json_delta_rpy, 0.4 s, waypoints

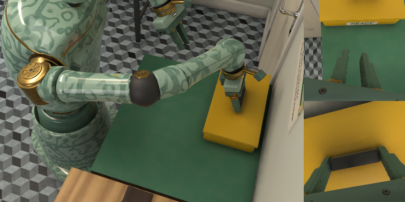R 698 -29 80, 33 -3 -94, -6 -100 1, 79. L 482 49 202, 53 -17 -83, -33 -94 -1, 20. Camera 602 -764 1041, -15 55 -82, 97 26 0

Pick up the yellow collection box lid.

{"right": {"position": {"x": 1.4, "y": 2.4, "z": -12.0}, "rotation": {"roll": 0.0, "pitch": -0.2, "yaw": 0.5}, "grip": 0.63}, "left": {"position": {"x": 0.6, "y": 0.9, "z": -0.4}, "rotation": {"roll": -0.2, "pitch": 0.2, "yaw": 0.2}}}
